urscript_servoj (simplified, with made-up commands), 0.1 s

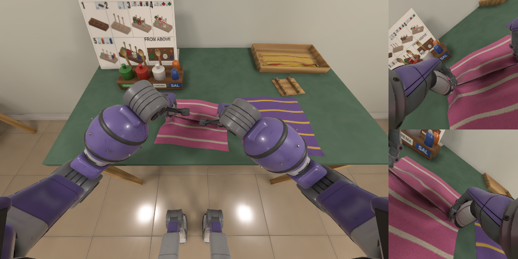R joints 49 30 -45 129 6 -100 59, 438 -102 14, 1 0 -100, 99 -13 1, 0, tips 16 43 122, 22 54 125, 5 53 123, -12 51 121. L joints 52 25 -40 128 11 -100 46, 457 84 45, 1 -1 -100, -100 2 -1, 0, tips 17 -56 118, 22 -61 125, 5 -48 122, -12 -53 122. Torso joints 410. Base. Head 0 60. Camera 160 0 453, 50 0 -87, 0 -100 0
right: servoj([0.8606, 0.5271, -0.7906, 2.2527, 0.1005, -1.7452, 1.0231])
right: rq_move(255)
right: set_thumb([0.016, 0.043, 0.122])
right: set_index([0.022, 0.054, 0.125])
right: set_middle([0.005, 0.053, 0.123])
right: set_ring([-0.012, 0.051, 0.121])
left: servoj([0.9068, 0.4422, -0.6899, 2.2292, 0.1915, -1.7488, 0.8102])
left: rq_move(255)
left: set_thumb([0.017, -0.056, 0.118])
left: set_index([0.022, -0.061, 0.125])
left: set_middle([0.005, -0.048, 0.122])
left: set_ring([-0.012, -0.053, 0.122])
set_torso([0.410])
set_base([0.000, 0.000, 0.0000])
set_head([-0.0004, 1.0479])

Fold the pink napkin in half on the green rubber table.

right: servoj([0.8565, 0.5277, -0.7933, 2.2475, 0.1015, -1.7408, 1.0233])
right: set_thumb([0.019, 0.065, 0.112])
right: set_index([0.020, 0.038, 0.118])
right: set_middle([0.005, 0.049, 0.122])
right: set_ring([-0.012, 0.050, 0.121])
left: set_thumb([0.018, -0.066, 0.112])
left: set_index([0.021, -0.048, 0.119])
left: set_middle([0.004, -0.048, 0.121])
left: set_ring([-0.012, -0.054, 0.122])
set_base([0.000, 0.000, -0.0001])
